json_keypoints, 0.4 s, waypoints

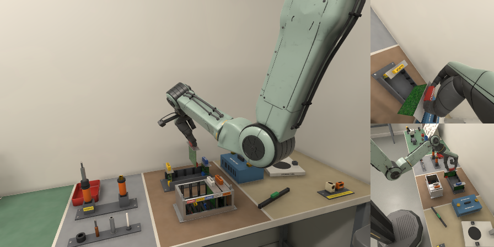R 634 22 1026, -1 -42 -91, 99 -10 4, 26, tips 19 25 148, 19 87 149, 8 54 76, -14 51 68. Base. Camera -194 389 1340, 89 -37 -26, -39 -92 -5
{"arm": {"points": [634.6, 72.1, 1135.3, 611.0, 24.0, 1025.6, 656.2, 19.2, 1027.3], "thumb": [19.1, 25.5, 148.3], "index": [19.4, 86.6, 149.4], "middle": [8.3, 53.6, 76.5], "ring": [-13.8, 50.9, 68.0]}, "base": [0.0, 0.0, 0.000]}

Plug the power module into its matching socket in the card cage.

{"arm": {"points": [500.9, 162.7, 1118.1, 486.8, 113.4, 1008.6, 516.7, 110.2, 1010.3], "thumb": [20.8, 44.4, 144.3], "index": [22.1, 67.4, 145.3], "middle": [8.2, 53.1, 76.9], "ring": [-13.8, 50.9, 68.3]}}
